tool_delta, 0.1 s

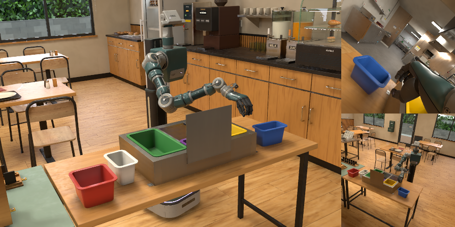R 381 588 1782, 28 89 -35, 57 -45 -69, 28, tips 15 26 124, 21 69 125, 4 69 125, -12 69 121, -27 71 109. Base. Camera 756, -1 31 95, 100 4 0

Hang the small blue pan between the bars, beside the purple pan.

R545516525503498508499t500500500i500500500m500500500r500500501l500500500 B500500500
